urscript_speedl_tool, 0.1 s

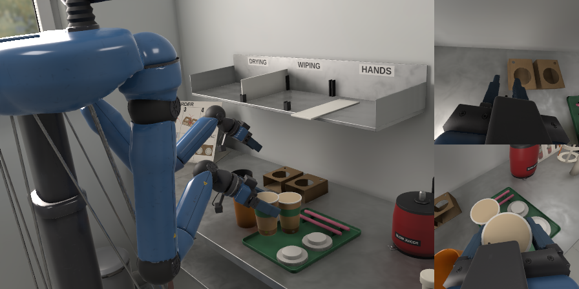R 102 594 1173, 81 58 9, 11 0 -99, 84. L 94 558 1613, 63 71 31, 44 0 -90, 31. Base. Camera 724, -3 31 95, 99 10 0

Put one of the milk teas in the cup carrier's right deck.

speedl(in_tool([0.099, -0.051, -0.067, 0.07, 0.00, -0.06]), a=5) # right
rq_move(43) # right
speedl(in_tool([0.000, 0.000, 0.000, 0.00, 0.00, 0.00]), a=5) # left
rq_move(171) # left
set_base([0.000, 0.000, 0.00])
